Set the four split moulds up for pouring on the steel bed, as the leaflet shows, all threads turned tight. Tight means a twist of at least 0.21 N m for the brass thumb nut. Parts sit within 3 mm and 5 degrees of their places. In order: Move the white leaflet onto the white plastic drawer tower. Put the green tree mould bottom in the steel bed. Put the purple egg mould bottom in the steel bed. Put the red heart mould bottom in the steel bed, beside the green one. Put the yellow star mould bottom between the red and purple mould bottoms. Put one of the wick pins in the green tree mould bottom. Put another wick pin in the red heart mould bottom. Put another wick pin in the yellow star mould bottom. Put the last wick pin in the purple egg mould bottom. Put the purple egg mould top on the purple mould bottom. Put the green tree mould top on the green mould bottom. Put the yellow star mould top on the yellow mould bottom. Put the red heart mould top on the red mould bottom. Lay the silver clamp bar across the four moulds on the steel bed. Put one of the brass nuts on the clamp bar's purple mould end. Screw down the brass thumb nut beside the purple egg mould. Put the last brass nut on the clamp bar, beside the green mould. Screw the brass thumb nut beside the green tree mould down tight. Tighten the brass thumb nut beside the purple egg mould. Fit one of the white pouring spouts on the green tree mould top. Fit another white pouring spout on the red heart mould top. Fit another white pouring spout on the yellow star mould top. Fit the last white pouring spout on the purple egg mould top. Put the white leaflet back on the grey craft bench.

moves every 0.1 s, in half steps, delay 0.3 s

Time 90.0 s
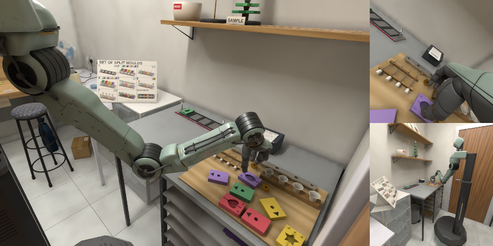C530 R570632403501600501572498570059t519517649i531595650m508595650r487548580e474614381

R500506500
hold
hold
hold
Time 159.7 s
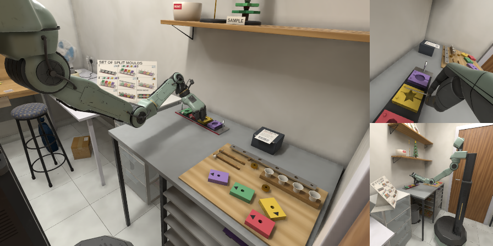C530 R528638512524595519564499423000t519543649i522569650m508553580r487550571e446605451

hold
hold
hold
hold
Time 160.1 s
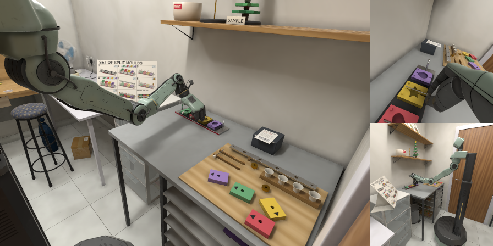C530 R528640514524595520564500423000t520543648i521570650m508553580r487550571e446604452

R497510499500498500500
R495516499
R497516499
R500512500
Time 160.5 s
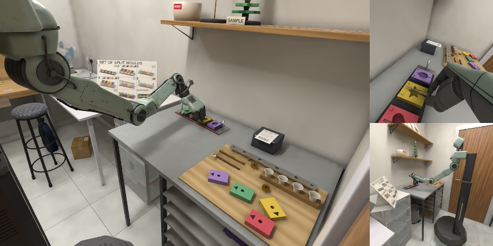C530 R528640514524595520564500423000t520544648i521570650m508553580r487550571e446604452

hold
R503502501
R502500503
R501500502t500505499i501494499
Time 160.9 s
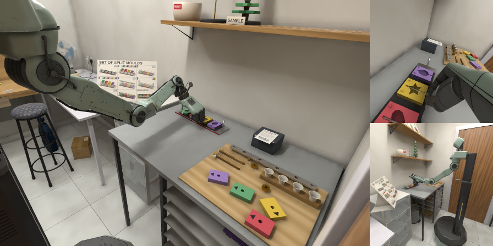C530 R527644514524595520565500424000t520544648i521570650m508553580r487550571e445605451

hold
hold
Rt500503499i500496498
Rt500501500i500499500
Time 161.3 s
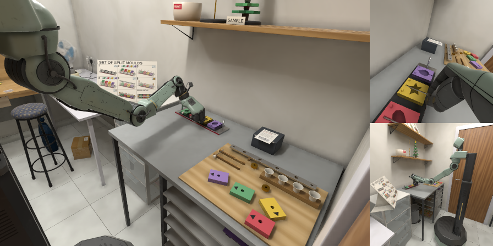C530 R527644514524595520565500424000t520543648i521570650m508553580r487550571e446605451

Rt500500499i500501500
Rt500499500i500501500
Ri500501500
Rt500499500i500501500
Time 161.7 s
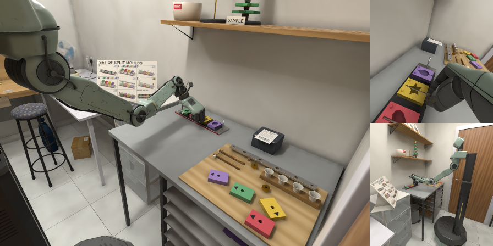C530 R527644514524595520565500424000t520543649i521571651m508553580r487550571e446605451

Rt500497500i499503500
hold
Ri500502500
hold
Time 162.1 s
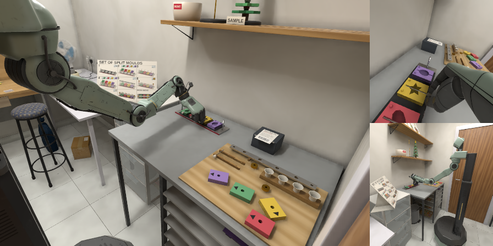C530 R527644514524595520565500424001t520542648i521572651m508553580r487550571e446605451

hold
R500496500
R499492498
R496486498m500500503r500499502
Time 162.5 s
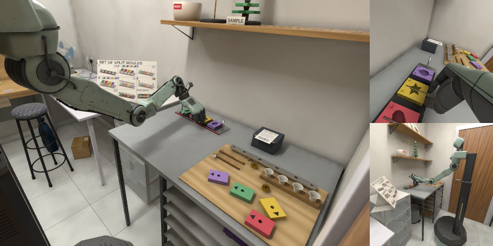C530 R527644514524595520565500424005t519539648i521574651m508553580r487550571e446605451

R497482495m500499506r500499505
R500476484m500500506r500499506
R504474467m500500506r500500505
R509476439500498500500m500500503r500500503
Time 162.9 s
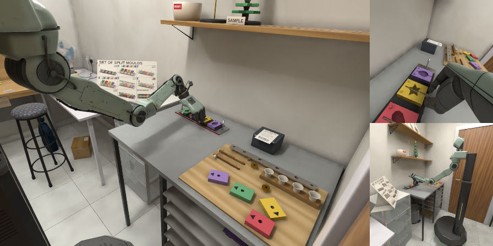C530 R527641514524595520565500424005t520539648i521574651m508553582r487549572e445605451

R514480411m500500503r500500502
R515486390501500497500i500499499
R517488382501500497500
R517488377500498500500
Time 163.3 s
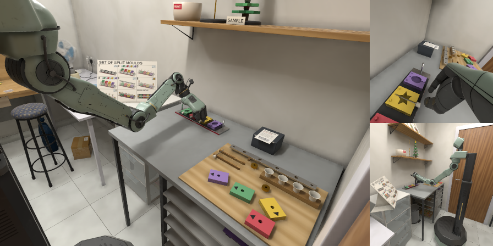C530 R528636504524595521566500424005t520539648i521574651m508552588r487549578e445609447

R517488377
R519490376
R519488376499500498500
R517488377
